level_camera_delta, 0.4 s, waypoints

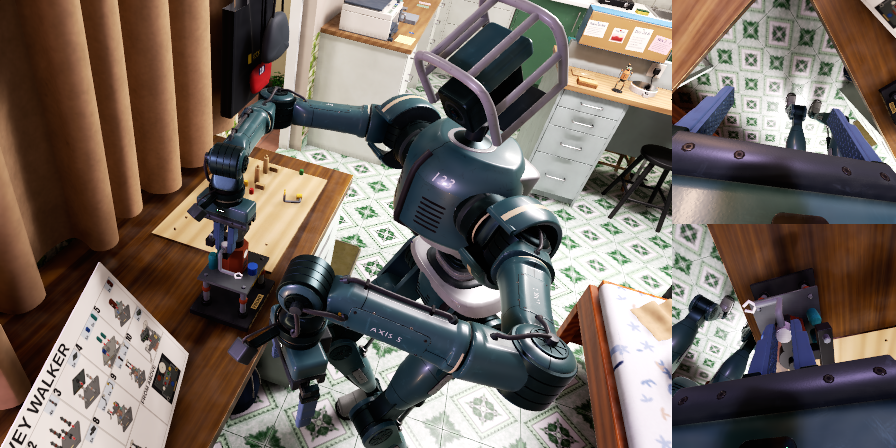R -134 708 780, -1 100 -3, -95 0 30, 17. L 27 638 415, 0 100 0, -37 0 93, 110. Base. Camera 930, 9 62 78, 99 -15 0

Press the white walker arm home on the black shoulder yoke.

R500496500501500499483 L499500499500500500500 B500500500
